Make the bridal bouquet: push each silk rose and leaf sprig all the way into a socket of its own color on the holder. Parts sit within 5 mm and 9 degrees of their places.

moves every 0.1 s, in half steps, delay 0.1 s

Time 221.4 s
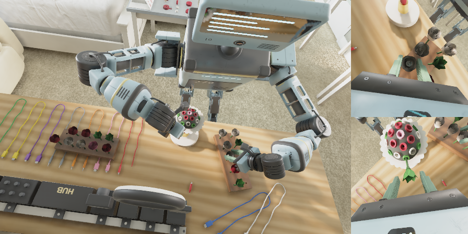C559 R505669337527592528578495438054e430620370 L569697322460579547577500564036e654664340

R472482471 L499458502
R444484472497500501500 L495438502e497468490
R417494482497502503497 L489426502503498499500e492460487
R395504491495504507500 L474412502508492496500e477456481
R381510496494506511500 L456408499513480492500e462452476
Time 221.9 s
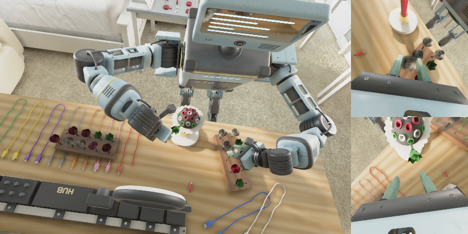C559 R491666331527593526578495437050e427621374 L568682322460578548576499565036e653658338

R376514497491508514500 L439414498525462483500
R375516501490508516500 L429430498538446475500
R377516501490506516500 L418442499543440473500
R377518501490508516500 L411452499544440471500e438464485
R377520501488508515500 L410460498547442470500e434464488
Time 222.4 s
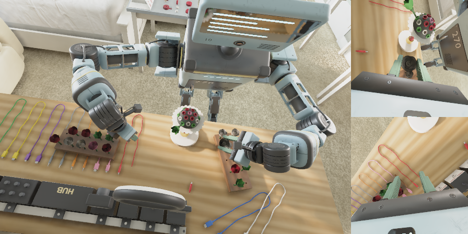C559 R457670331517597517574499432051e417628390 L549662322454572552539464585036e639646332

R376520503489508513500 L407466499547444470500e429468490
R376522503491508514500 L404476502547446470500e430478495
R376522503488508515500 L407482506544450471500e429480496
R376524503488508515500 L420490510533466480500e439486500
R378524504489508513500 L433498515517480489500
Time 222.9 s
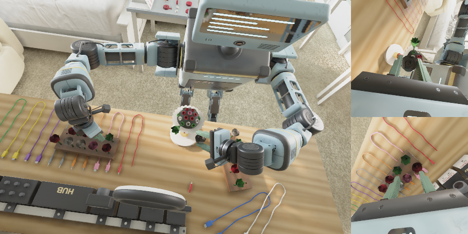C559 R423676333506600506568501427051e412635403 L524655323447563557485427567036e620638330

R385528502489506513500 L455508520508490496500
R391530502490506511500 L477514524
R406530501492504510500 L492510516
R423530501495502507500
R445532500497502503500
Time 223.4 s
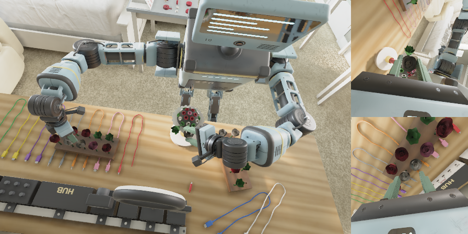C559 R395684334497600498564501423051e410639410 L515656328446562557478424562036e613639330

R465532498
R484520498
hold
hold
R500500500
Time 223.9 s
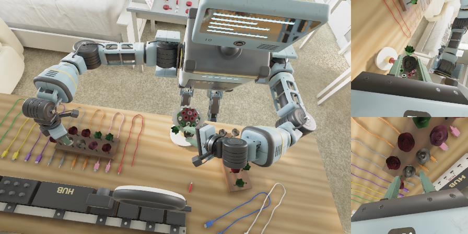C559 R388689334496600498563501423051e410640410 L515657328446562557478424562036e613639330

hold
L497504501
L497506503501502498500
L494508504
L496508505503502499500
L499508508
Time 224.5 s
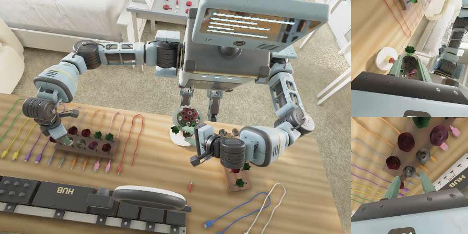C559 R388689334496600497563501423051e410640410 L514658328447562558478424561036e612639330

L501506509
L501506509
L501508509
L501508509
L501508509
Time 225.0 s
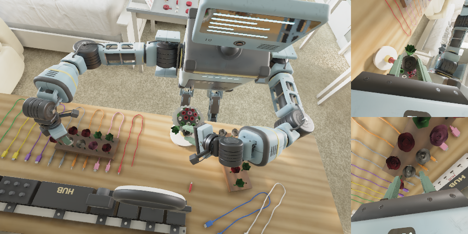C559 R388689334496600497563501423051e410640410 L515660331447562559478424561036e613641330

L501506509503500499500
L501506509
L501508509
L501508509
L501506509
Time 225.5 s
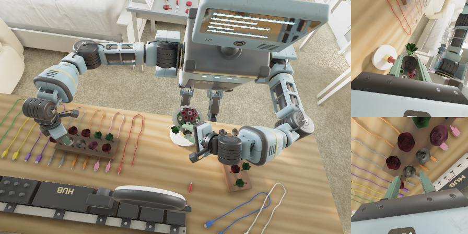C559 R388689334496600497563501423051e410640410 L515662333448561559478423560036e614642330

L501506509
L501508509
L502508507
L500500500
hold
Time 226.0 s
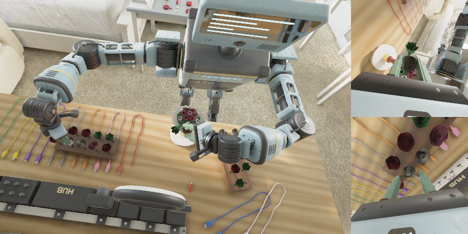C559 R388689334496600498563501423051e410640410 L515663334447561559478423559036e616644330

hold
hold
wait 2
R499520502
R497538501
R497542501
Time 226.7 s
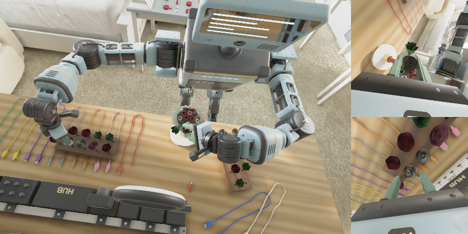C559 R388691334496600497563501423051e410641410 L515663334447561559478423560036e615643330

R498534499
R498524499
R500512500500500500481 L500500500500500500518
R500506500
R500502500
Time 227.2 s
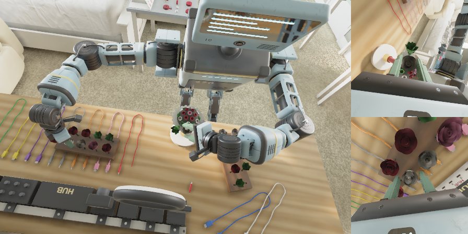C559 R388699334496600498563501423050e410642410 L515663334448561559478423560044e615643330

hold
R500498500 L499498496
R502480501500500500494 L498486480
R502458501 L502476463497500501500
R504436501 L527484448490506503500
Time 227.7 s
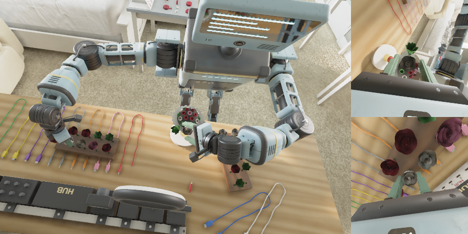C559 R388697335496600498563501423037e410642410 L515662332448561559478423560054e614643330

R510420501 L557502439480514503497
R527406503501504496500 L584518434462526506500e540484499
R543398504505510493500 L600530433446536509500e554482498
R565402508508524484500 L605536435440544507500e561488502
R583414510513538475500 L607540436444548504500e559496506
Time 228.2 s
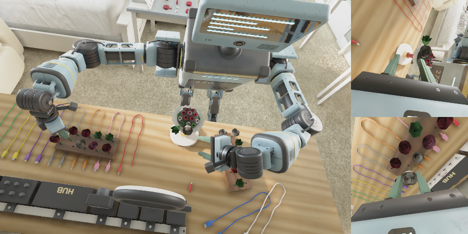C559 R393675335499600498561500421037e411638409 L532663316454573550495442581051e621639330

R599430509517546470500 L605540437447550500500e555496507
R609446509522548467500e508470477 L601546440448550497500e558500510
R617458511526548469500e507470486 L598548445451550494500e554502510
R625462512528548469500 L595548446456550491500e551504512
R629476513532548469500 L582550454467542491500
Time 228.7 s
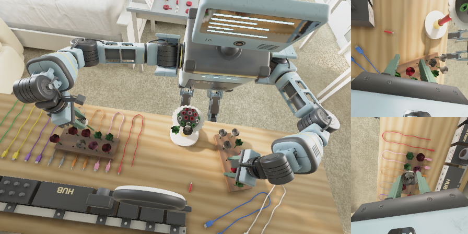C559 R420657337525596510525503403037e412631404 L560675300470592525537487592051e637639332

R629484511536548470500 L566548464477530494500
R628490511538546471500 L545544475487516495500
R629494511541544474500 L526540486
R629498513545542475500 L511526493
R627502513545540475500
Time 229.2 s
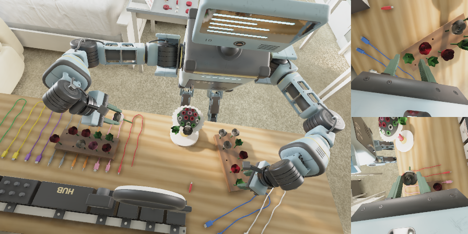C559 R454652340554581522487534407037e413631401 L575687291480597513557501582051e645643334

R619508512541534478500e503498491
R608512512536526483500
R593514513523518489500
R578516513513510494500
R558518510
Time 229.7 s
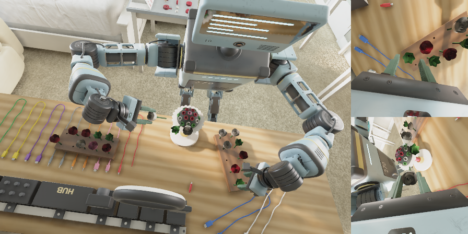C559 R484654344572563529472565429037e414631397 L576689291480597513557501582051e645644334

R542518508
R523514506
hold
hold
R500500500
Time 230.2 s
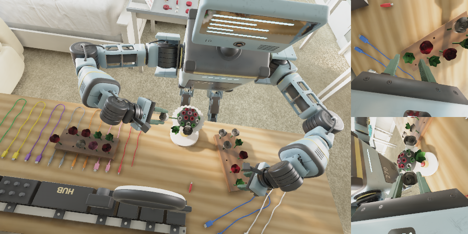C559 R494657345573561529472567431037e414631395 L576689291480597513557501582051e645644334

hold
R504502501501500498500
R507504505
R509504505503498499500
R509504503
R509506503501500498500
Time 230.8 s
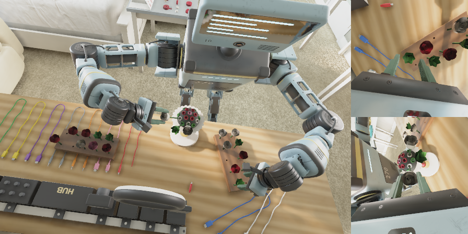C559 R495658346574560530473567431037e414631395 L576689291480597513557501582051e645644334

R509508503
R508508503
R507506505
R508506503
R508508503501500498500
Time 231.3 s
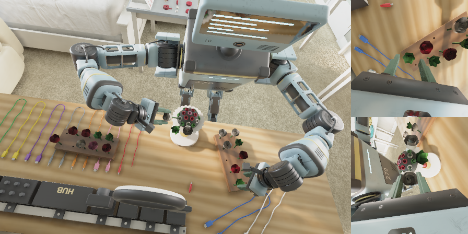C559 R498660347574560530473568432037e414632395 L576689291480597513557501582051e645644334

R509508503
R509508505
R509506505
R508506503
R508506503
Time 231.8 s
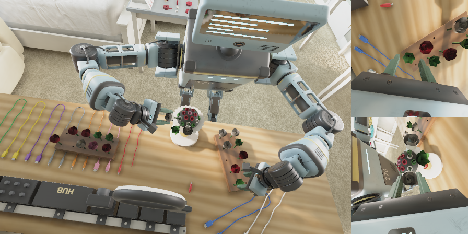C559 R500662348575559530474568432037e414632394 L576689291480597513557501582051e645644334

R509508503503500499500
R509508505
R507508505501500498500
R500500500500500500500
hold
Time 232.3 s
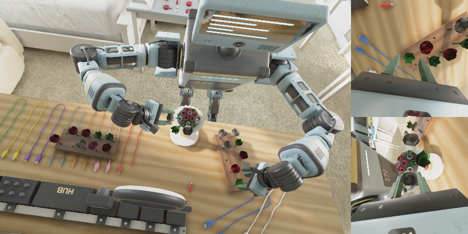C559 R501663348575558530474569432037e415633394 L576689291480597513557501582051e645644334

hold
hold
hold
hold
L502516501501500503500
L502534501503500503500
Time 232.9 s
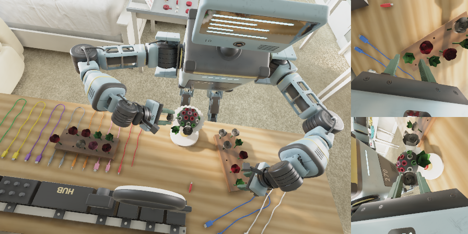C559 R501663348575559531474569432037e415633394 L576689291480597513557501582051e645644334

L500540500503500503500
L497534501
L499524502
R499500502500500500516 L500512500500500500481
L500504500
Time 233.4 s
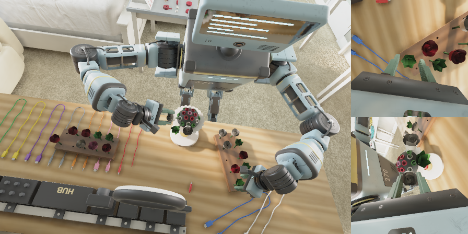C559 R501663348575559531474569432037e415633394 L576697291478596515557500582051e646649334

R500500500
hold
R499498497 L500498500
R486488493 L501480498500500500494
R468478489 L503456499
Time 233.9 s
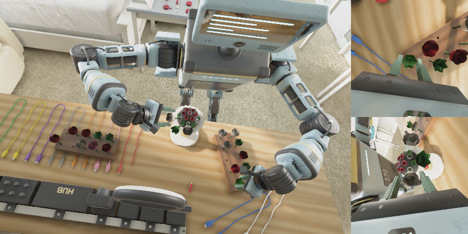C559 R501663348575559531474569432053e415633394 L576697291478596515557501582036e646649334

R447482482500502506500 L501432498
R431494478499504515500 L495418502502500501500e492456497
R418512473498508529500 L478408514511496504500e475452491
R408524472498514542500 L462404525523494508500e465462492
R402532470498518548500 L447420537538490511500e451478489
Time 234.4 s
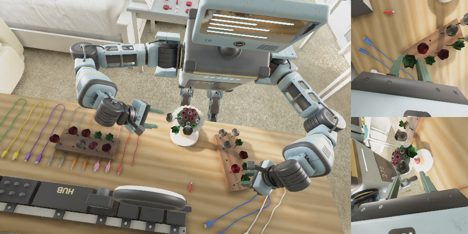C559 R486661343569567528464565433053e414632397 L574679292476596518556499583036e644640333

R402534470495520549500 L438440544550488515500
R405536469493522550500 L430456548554488515500
R405538469491524550500 L425464550554488515500
R404540471490524547500 L424474554555490513500
R406542473488524547500 L425480556557490512500
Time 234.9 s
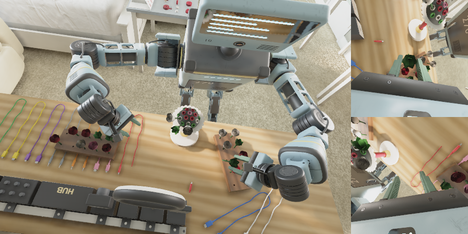C559 R460670336537592514428538442053e413632399 L557662304462576552550469581036e629640330

R410546473486524546500 L424486558558492510500e453538496
R416548473485522542500 L427490557554494508500
R429548477487516531500 L434496555540498506500
R445544483490510522500 L445502553526498505500
R462542489493506513500 L461508546514498503500
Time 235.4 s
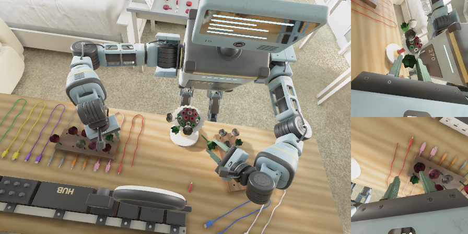C559 R437682329502600500410502456053e412635402 L538659319454540579549437561036e617651330

R479536495 L475512534
R491522497 L487508519500500500500
hold
hold
hold
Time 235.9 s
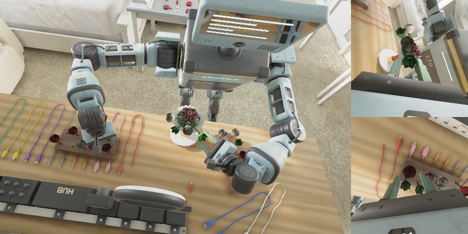C559 R431690328496600497409496458053e412637403 L531661327453535581549434557036e616655331

hold
L500500500
L501502504
L502506507
L501508509
L499506510500502500500
L499506510e504498499
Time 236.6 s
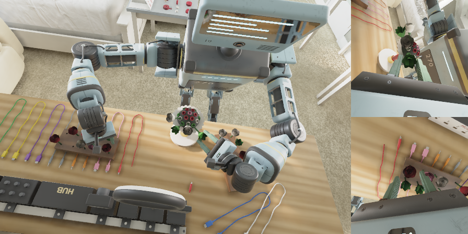C559 R431690328496600497409496458053e412637403 L531662328453535581549434557036e617656331

L497506509
L497504509
L497506509
L497506509
L497506509502500501500
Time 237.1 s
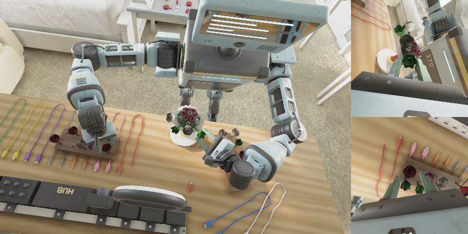C559 R431690328496600497409496458053e412637403 L531663331453535581549434557036e618657331

L497506509
L497504509
L497504509
L495506509
L495506509502500501500
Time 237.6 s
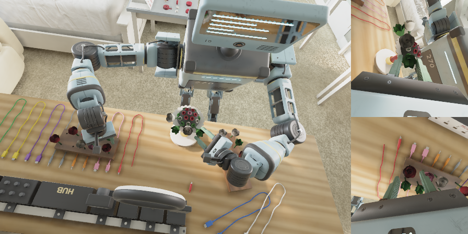C559 R431690328496600497409496458053e412637403 L530665333453535581550434557036e619659331

L497506509
L497506509
L500500500
hold
hold
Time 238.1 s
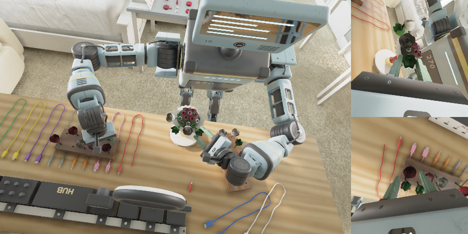C559 R431690327496600497409496458053e412637403 L529666334453534581550434556036e619660331

hold
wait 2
L499500502
L498504506
L494506511
L500500500
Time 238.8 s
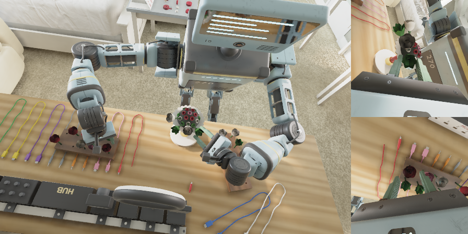C559 R431690327496600497409496458053e412637403 L529665334453534581550434556036e619660331

hold
hold
hold
hold
hold
R498518499498500499500
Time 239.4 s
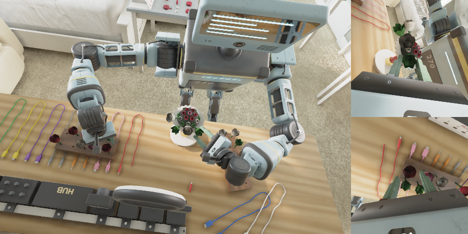C559 R431690328496600497409496458053e412637403 L529665334453534581550434556036e619660331

R498536499
R497542501497500501500
R498534499
R498524499500500500500
R498512499500500500479 L500500500500500500518
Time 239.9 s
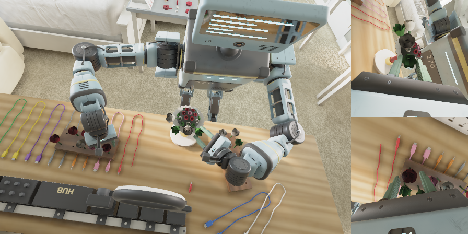C559 R431697327496600495409495458053e411639404 L529665334453534581550434556036e619660331

R500506500
hold
hold
R500498500 L501498498
R502478501500500500495 L506490483
